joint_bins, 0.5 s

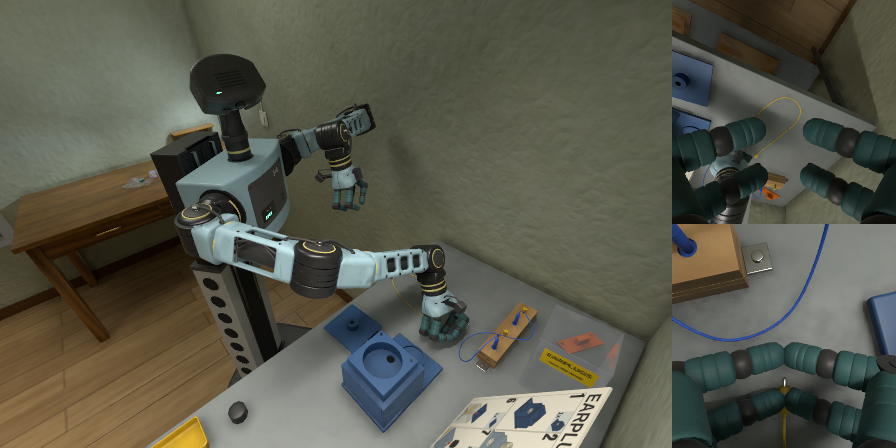R joints 86 15 -112 64 -113 74 17, 622 -166 7, 32 -36 -88, -75 -67 0, 0, tips 19 -7 108, 19 7 108, -19 8 109, -19 -7 108. L joints 105 33 -79 128 98 -96 -4, 348 51 240, 23 -4 -97, 18 98 0, 22, tips 19 19 109, 19 -19 109, -19 -19 109, -19 19 109. Torso joints 673. Base. Camera 520 -685 697, -25 79 -55, 96 25 -8

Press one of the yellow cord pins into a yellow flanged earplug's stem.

129 129 128 129 128 129 128 0 128 128 128 128 128 128 128 128 128 128 128 128 128 128 128 128 128 128 128 49 128 128 128 128 128 128 128 128 128 128 128 128 128 128 128 128
